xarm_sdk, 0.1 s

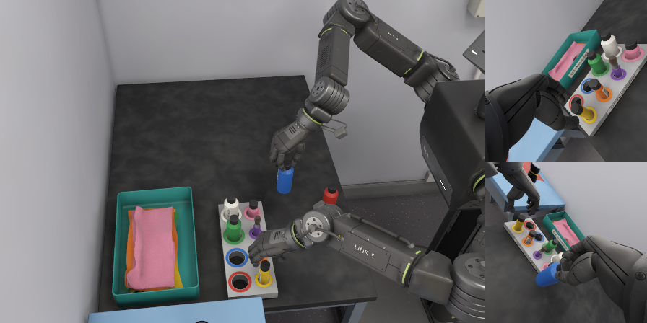R 512 -16 222, 0 0 -100, 95 30 0, 15, tips 14 25 105, 18 53 106, 3 53 105, -11 47 102, -23 49 92. L 581 185 135, 2 0 -100, -95 31 -2, 37, tips 12 -14 104, 18 -64 105, 3 -64 106, -11 -65 102, -23 -66 92. Base. Camera 739 782 1107, -10 -68 -73, -99 12 3
right.set_servo_cartesian([511.9, -16.4, 221.6, -179.8, -0.2, 107.3])
right.set_gripper_position(160)
right.move_thumb(13.7, 25.2, 104.9)
right.move_index(17.8, 52.7, 105.9)
right.move_middle(3.0, 53.3, 105.1)
right.move_ring(-10.9, 46.8, 101.8)
right.move_little(-23.4, 48.6, 91.6)
left.set_servo_cartesian([580.6, 184.7, 135.1, -179.1, 0.1, -107.8])
left.set_gripper_position(393)
left.move_thumb(12.3, -14.1, 104.0)
left.move_index(17.6, -64.2, 105.4)
left.move_middle(3.4, -63.8, 105.6)
left.move_ring(-11.0, -64.8, 102.2)
left.move_little(-22.9, -66.2, 91.8)
base.move(0.0, 0.0, 0.0)

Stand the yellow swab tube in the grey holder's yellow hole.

right.set_servo_cartesian([534.8, 4.0, 223.0, -180.3, 0.1, 108.1])
right.set_gripper_position(2)
right.move_thumb(15.2, 43.4, 98.8)
right.move_index(17.0, 40.4, 101.8)
right.move_middle(3.5, 47.1, 102.6)
right.move_ring(-10.9, 46.7, 101.8)
right.move_little(-23.3, 48.9, 91.7)
left.set_servo_cartesian([558.2, 187.8, 141.6, -179.7, 0.2, -110.1])
left.set_gripper_position(397)
left.move_thumb(12.4, -14.1, 104.0)
left.move_index(17.6, -63.9, 105.4)
left.move_middle(3.4, -63.7, 105.7)
left.move_ring(-10.9, -64.8, 102.2)
left.move_little(-23.0, -65.5, 91.7)
base.move(-0.1, 0.0, 0.0)
